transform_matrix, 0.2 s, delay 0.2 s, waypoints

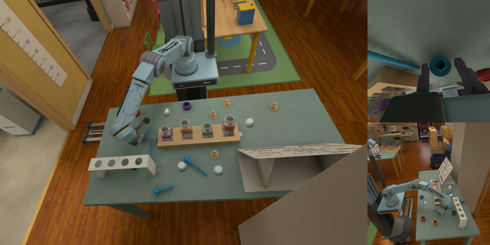R 638 -231 26, -29 16 -94, -50 -87 0, 47. Base. Camera 1086 75 806, -56 -10 -82, 2 99 -13
matrix: 0.817 -0.501 -0.285 0.638 -0.474 -0.866 0.161 -0.231 -0.327 0.004 -0.945 0.026; gripper: 0.047
base: 0.000 0.000 0.000

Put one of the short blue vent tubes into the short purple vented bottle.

matrix: 0.820 -0.501 -0.277 0.639 -0.474 -0.866 0.162 -0.231 -0.321 -0.002 -0.947 0.026; gripper: 0.034
base: 0.000 -0.001 0.000
